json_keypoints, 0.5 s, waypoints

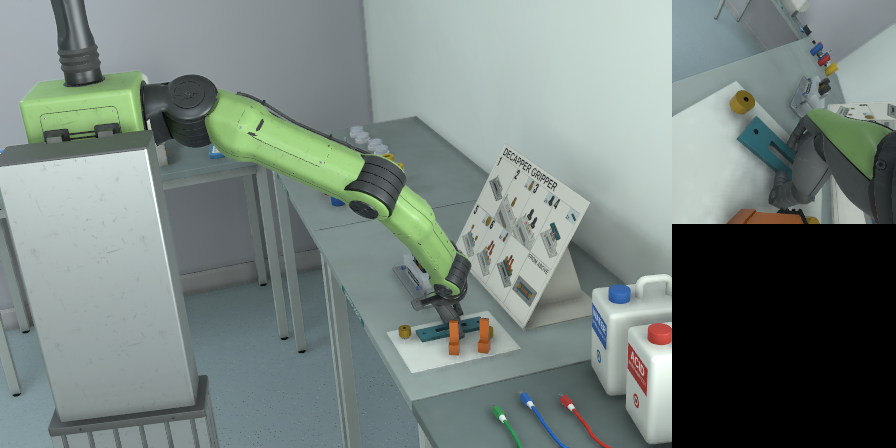R 171 -617 2, 4 -25 -97, 99 17 0, 23, tips 16 21 106, 17 73 107, 6 44 74, -10 40 66. Base. Camera -1482 -344 979, 92 -3 -39, -7 -99 -10
{"arm": {"points": [166.3, -586.9, 118.2, 150.3, -620.6, 2.2, 192.5, -613.4, 2.2], "thumb": [16.4, 20.6, 106.4], "index": [16.5, 73.1, 107.4], "middle": [6.1, 43.7, 74.0], "ring": [-9.8, 40.3, 66.1]}, "base": [0.0, 0.0, 0.000]}

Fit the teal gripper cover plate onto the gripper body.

{"arm": {"points": [165.9, -586.8, 118.0, 157.9, -619.3, 2.0, 184.6, -614.8, 2.0], "thumb": [18.3, 36.6, 101.5], "index": [19.6, 56.4, 101.3], "middle": [6.1, 43.7, 68.8], "ring": [-9.8, 40.4, 60.9]}, "base": [-0.1, 0.0, 0.000]}
